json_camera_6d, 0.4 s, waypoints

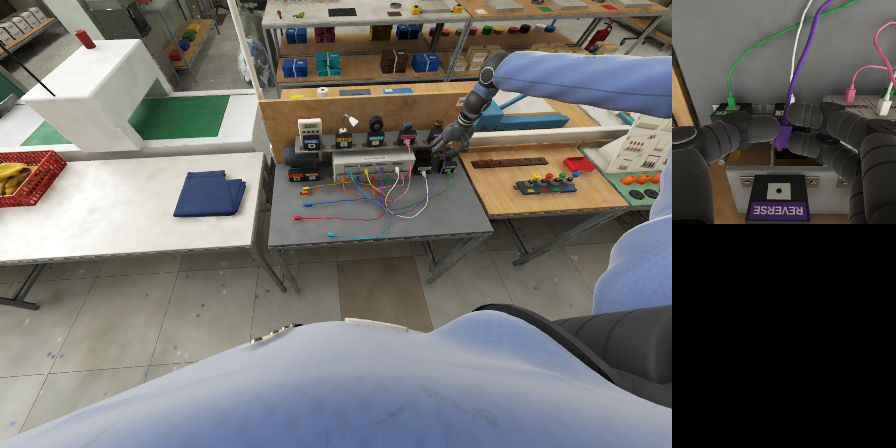R 470 -298 976, 1 41 91, -100 1 1, 6, tips 0 -16 158, 15 12 159, -15 14 160. Base. Camera 882, -1 -52 -85
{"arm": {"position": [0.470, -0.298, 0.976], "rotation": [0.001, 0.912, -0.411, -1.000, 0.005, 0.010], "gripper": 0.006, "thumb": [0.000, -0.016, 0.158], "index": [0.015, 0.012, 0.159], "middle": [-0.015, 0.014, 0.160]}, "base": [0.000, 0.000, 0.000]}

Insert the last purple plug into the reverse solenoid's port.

{"arm": {"position": [0.474, -0.350, 1.006], "rotation": [0.168, 0.901, -0.401, -0.986, 0.149, -0.079], "gripper": 0.000, "thumb": [0.000, -0.002, 0.150], "index": [0.015, 0.002, 0.154], "middle": [-0.015, 0.001, 0.153]}, "base": [0.000, 0.000, 0.000]}
